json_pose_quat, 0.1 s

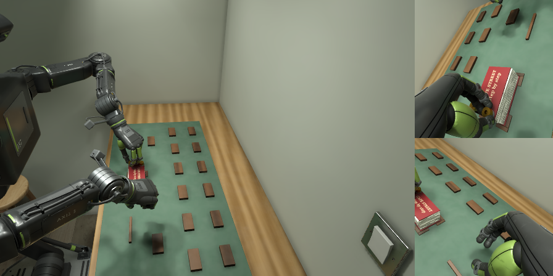R 440 -222 949, -15 31 -94, 90 43 0, 26, tips 15 26 124, 24 67 125, 6 68 125, -10 40 66, -21 39 59. L 408 46 900, -1 1 -100, -75 66 1, 8, tips 16 -36 124, 24 -60 125, 6 -59 125, -10 -43 56, -22 -42 51. Base. Camera 482 -882 1587, 19 82 -53, 98 -19 6
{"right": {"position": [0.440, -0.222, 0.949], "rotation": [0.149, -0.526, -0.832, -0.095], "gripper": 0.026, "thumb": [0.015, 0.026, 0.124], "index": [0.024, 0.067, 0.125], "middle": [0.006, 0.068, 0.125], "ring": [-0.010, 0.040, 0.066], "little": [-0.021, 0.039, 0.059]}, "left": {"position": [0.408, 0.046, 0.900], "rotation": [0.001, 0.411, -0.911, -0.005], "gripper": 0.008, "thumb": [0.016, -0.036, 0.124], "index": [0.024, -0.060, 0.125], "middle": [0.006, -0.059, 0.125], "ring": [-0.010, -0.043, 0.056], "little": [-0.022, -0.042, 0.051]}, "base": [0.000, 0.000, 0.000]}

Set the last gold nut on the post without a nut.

{"right": {"gripper": 0.027, "thumb": [0.015, 0.027, 0.125], "little": [-0.021, 0.040, 0.059]}, "left": {"position": [0.408, 0.046, 0.899], "rotation": [0.003, 0.265, -0.964, -0.003], "gripper": 0.000, "thumb": [0.015, -0.049, 0.119], "index": [0.022, -0.053, 0.123], "middle": [0.006, -0.053, 0.122], "little": [-0.021, -0.041, 0.052]}}
